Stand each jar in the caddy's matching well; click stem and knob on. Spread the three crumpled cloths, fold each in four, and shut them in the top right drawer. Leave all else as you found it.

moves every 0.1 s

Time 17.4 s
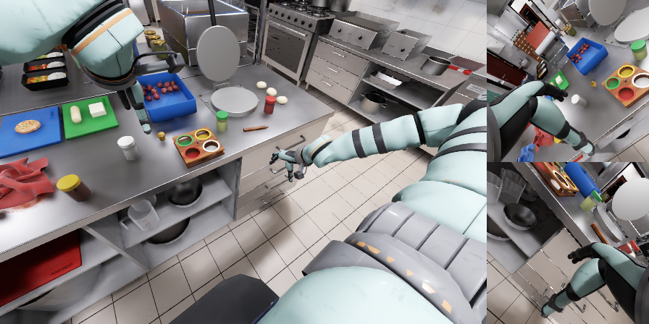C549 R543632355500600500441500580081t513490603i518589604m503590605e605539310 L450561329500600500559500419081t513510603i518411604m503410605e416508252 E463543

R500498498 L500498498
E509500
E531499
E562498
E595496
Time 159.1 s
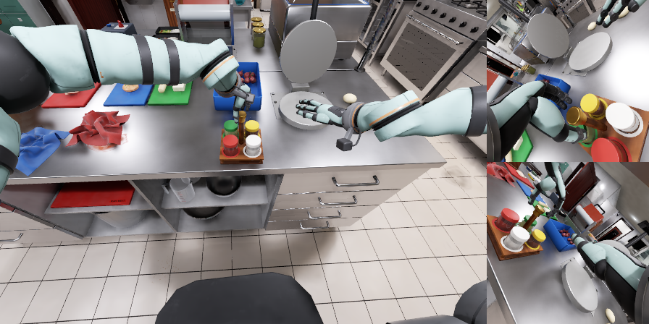C553 R548590344488597523459474587024t546587563i522618585m504628585e616518275 L499589362500600500459499409050t512493605i518430606m503431605e430527299 E494546

hold
hold
L499494498
R499498497e500502501 L499489498
R498497495499501499500e502503500 L499480499
R498496494498501499500e501502500 L498473498
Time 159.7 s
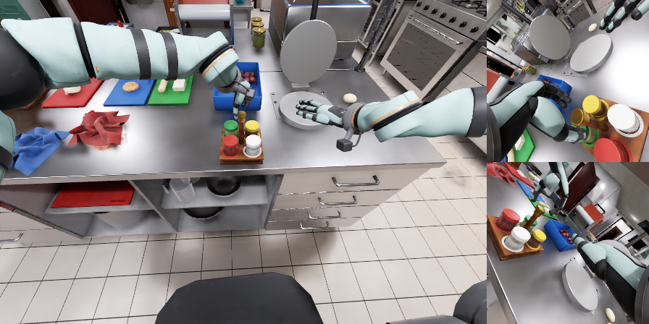C553 R548589344488597523459474587024t546587563i522618584m504628585e616518275 L499586362500600499459499409050t512492605i518429605m504430605e430524298 E494546

R498496494498501499500 L490472494500499500500
R498495493498501499500 L480476489500497500500
R497495492498502498500 L471487484500496500500
R497495492497502498500 L466496482500496500500
R498495492497501499500 L464500481500496500500
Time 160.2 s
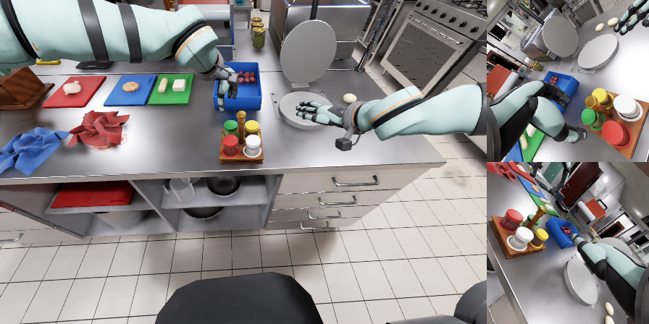C553 R547588340491598519461479590024t546587563i522618584m504628585e616517274 L490576357500600500463500407050t512492605i518429605m504430605e419517293 E494546

R498496492498501499500 L464501481500496500500
R498496493498502499500e500501501 L465501481499496500500
R498496493497502499500e500501501 L465501481499496500500
R498496492497501499500 L464501481500496501500
R498495492497501498500 L464501481500495501500
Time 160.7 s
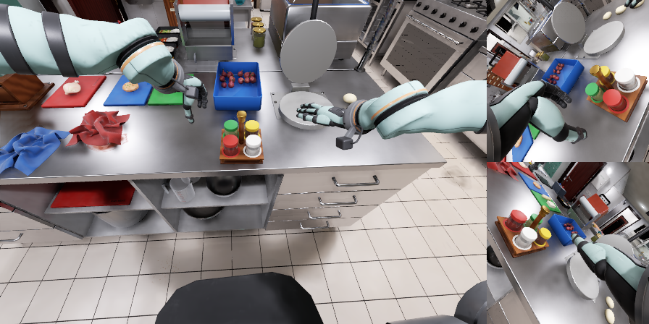C553 R547586336493599513463485592024t546587563i522619584m504628585e616516273 L469577347500600501471501404050t512492605i518429605m504430605e402514283 E494546

R498495492498501498500 L464501481499495500500
R498496493498501499500 L465501482499496500500
R498496493497502499500 L465501482499496500500
R498496493497502499500 L465501481500496500500
R498496492498501499500i500500499 L465501481500496500500
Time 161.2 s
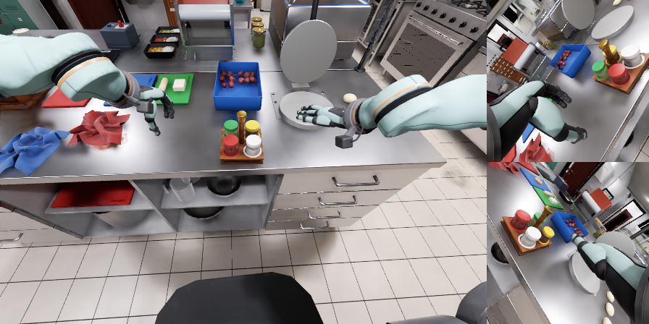C553 R546585333496600509465491593024t546587563i522619584m504628585e616514273 L449578337500600501479501402050t512492605i518429605m504430605e387515269 E494546

R499496492498501498500 L466501481499495500500
R499496493497502498500 L466500482499495501500
R498495493497502499500i500500499 L465500482500496501500
R498495493497501499500i501504496 L465501482500496500500
R499496492498501499500 L466501482500496500500
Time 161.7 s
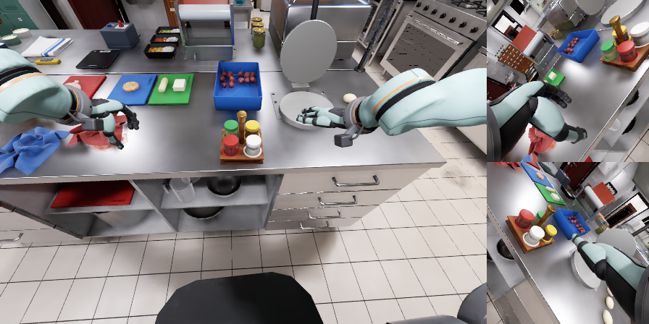C553 R546583329498600504468496595023t546587563i522616587m504628585e615512273 L432579328500600500486500401050t512492605i518429605m504430605e376518252 E494546

R499496493498501499500 L469500483500496500500
R499497494498501499500i500502497 L474500485499496500500
R499498496i500500499 L482500490
R500498497499501499500 L489499494500499501500
Ri500500499
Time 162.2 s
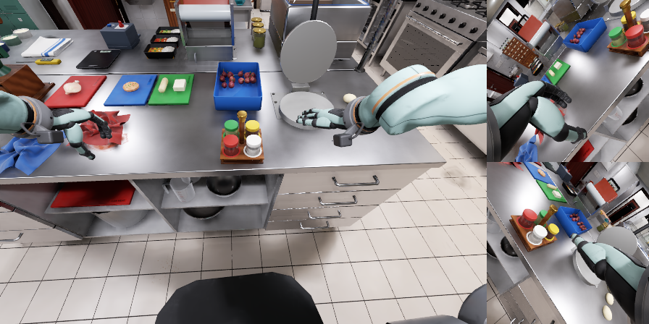C552 R545582327500600501469499595024t546587563i522618585m504628585e615511273 L418580321501600500492500400050t512492605i518429605m504430605e371521240 E494546

Ri500500499
Ri500503496
hold
hold
L500499499
R501499499
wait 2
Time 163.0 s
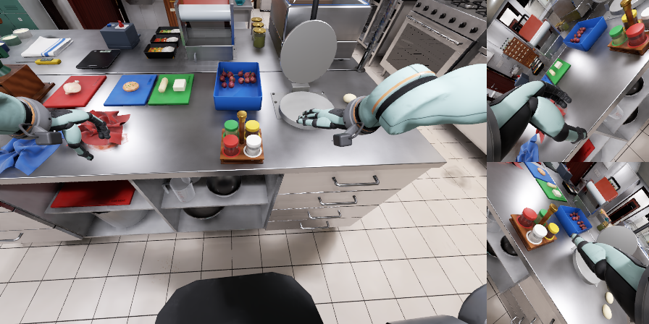C553 R545582327500600500470500595024t546587563i522618585m504628585e614511273 L417580321500600500493500400050t512492605i518429605m504430605e371521240 E494546

hold
Rt503499501i500501499m500500501
Rt516485509i499495505m500495506
Rt518461524i497486512m500485512
Rt501437536i496478516m500474515
Rt465424534i497478514m500469514
Rt454438519m500480508
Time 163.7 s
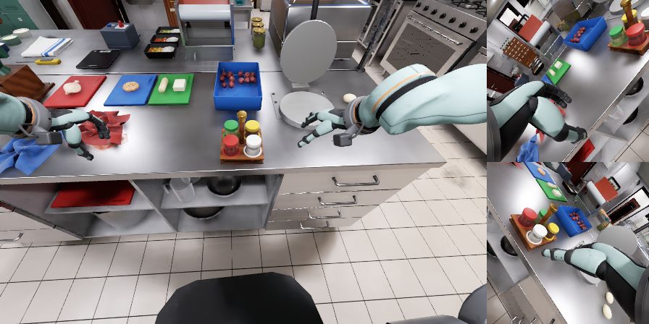C553 R545582327500600500470500595059t555530599i519598600m504603602e614511273 L418580321500600500493500400050t512492605i518429605m504430605e371521240 E494546

Rt459461505i499491504m500486504
Rt482482498
Rt495491498
Rt496496499 E508498
E532492
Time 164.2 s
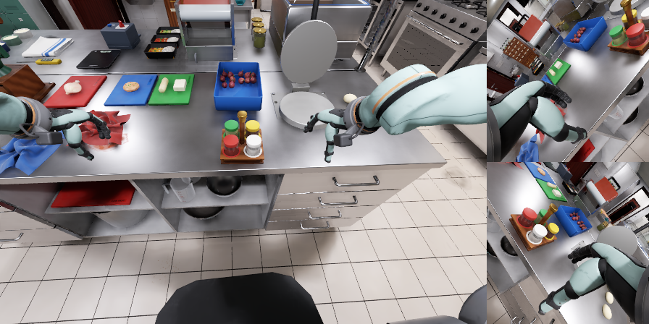C552 R546582326500600500470500595081t517490604i518589604m504590605e615511272 L418580322500600500492500400050t512492605i518429605m504430605e371521241 E495546

E564484
E593477
Rt499500500 E606474
E599475
E573482
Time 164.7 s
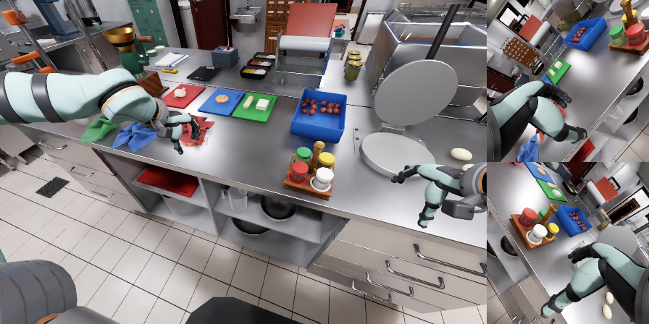C546 R583585296501600500514500599081t513489603i518589604m504590605e622513217 L466582346500600500450500413050t512492605i518429605m504430605e388524293 E520539

hold
hold
hold
hold
hold
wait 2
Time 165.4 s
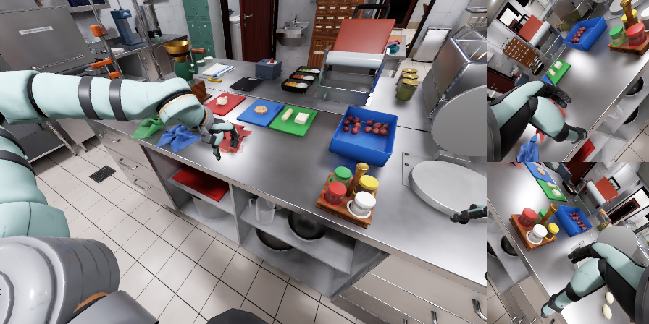C543 R592586283501600500528500596081t513490603i518589604m504590605e619514199 L483583349500600500438500421050t512492605i518429605m504430605e399524308 E529537

R500496499 L499496498
R500490498e503501497 L499490498e500495500
R499482498501500500500e505498496 L499482498e499490500
R500476498e503491496 L499475498e499486500
R500474498e502489497 L499474498e499486500
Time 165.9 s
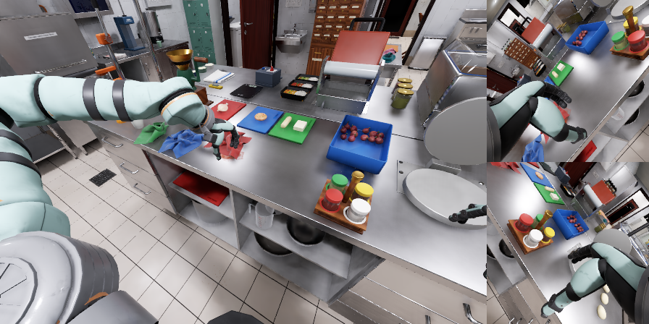C542 R593585285501600501528499596081t513490603i518589604m504590606e621519199 L484582351500600500438500421050t512492605i518429605m504430605e399527310 E529537

R499476498e502489498 L500476499e500486501
R500479499e501487499 L500478500e500484501
R500480500e501486500 L500479500e500484500
R500480500e501486500 L500480499e500485501
R500479499e501486500 L500480499e500485501
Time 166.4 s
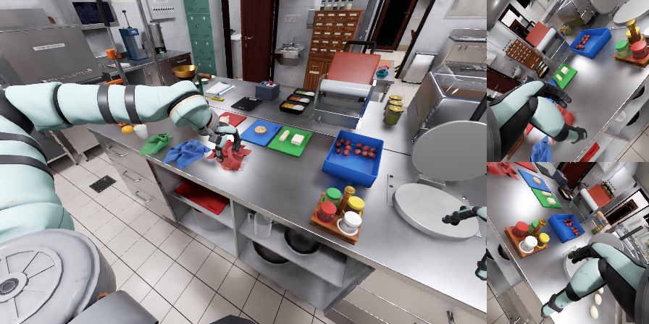C540 R596585290501600501528499596081t513490603i518589604m504590606e625525203 L487583357500600500438500422050t512492605i518429605m504430605e402532315 E529537

R500478499e501486500 L500478499e500484501
R500480499e502488500 L500479499e501485501
R500484499e502491501 L500484500e501488502
R500491500e503498502 L500492500e501494503
Re503504502 Le500501501
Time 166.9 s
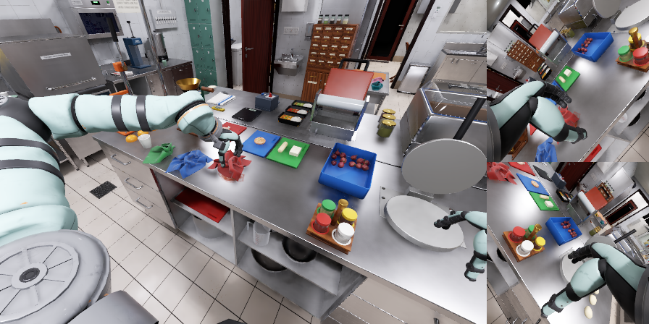C539 R598589293501600501528499596081t513490603i518589604m504590606e627531207 L489587360500600500438500421050t512492605i518429605m504430605e403536319 E529537

R500500499
hold
R499497499500500500500
hold
B501502500
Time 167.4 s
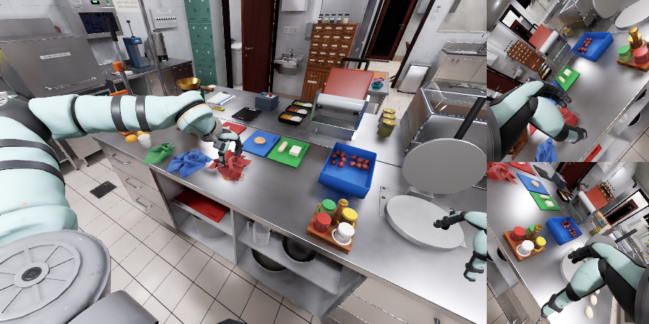C539 R598589293500600500528499596081t513490603i518589604m504590606e627532206 L488586360500600500438500422050t512492605i518429605m504430605e403536318 E529537

B503508500
B505516499
R497498502 B508524498
B511532498
B513539498
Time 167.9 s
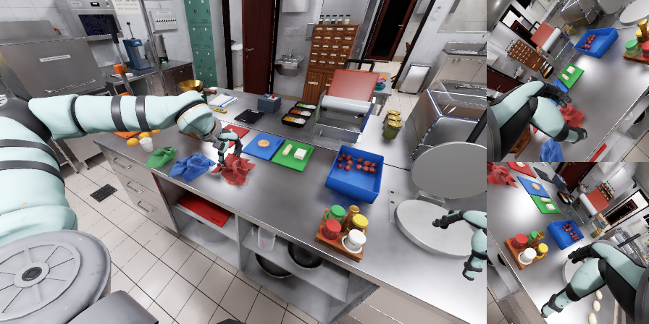C539 R597589294500600501528499596081t513490603i518589604m504590606e628532206 L488586361500600500438500421050t512492605i518429605m504430605e403537318 E529537

B516546498
B518551497
B519556497
B520560497
B522563497
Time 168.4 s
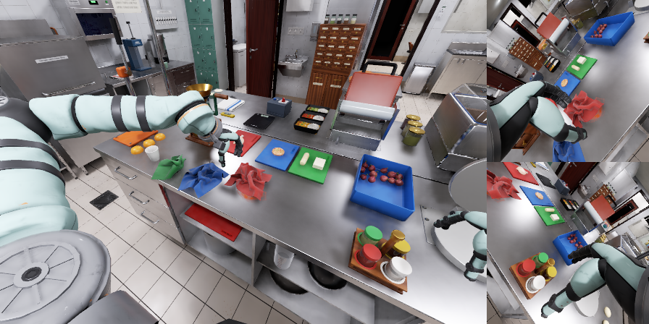C539 R598589293500600501528499596081t513490603i518589604m504590606e627532207 L488586360500600500438500421050t512492605i518429605m504430605e403536319 E529537

B523564496
B523565496
B522565496
B521564497
B521561497
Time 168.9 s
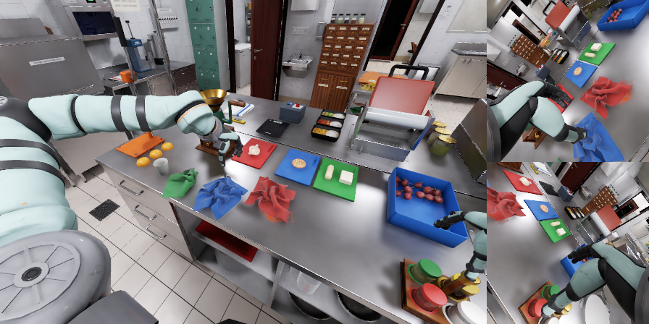C539 R598589293501600500528500596081t513490603i518589604m504590606e630532203 L489586360500600500438500422050t512492605i518429605m504430605e406536315 E529537

B520557497
B518553497
B516547497
B514541498
B512534498
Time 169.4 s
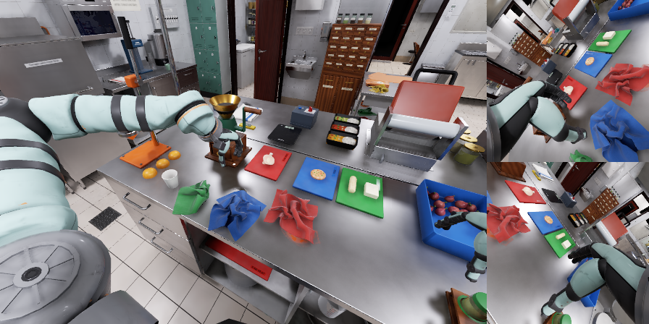C539 R598589292501600500528500596081t513490603i518589604m504590606e628531205 L489586359500600500438500421050t512492605i518429605m504430605e404536317 E529537

B509526499
B506518499
B503510499
hold
hold
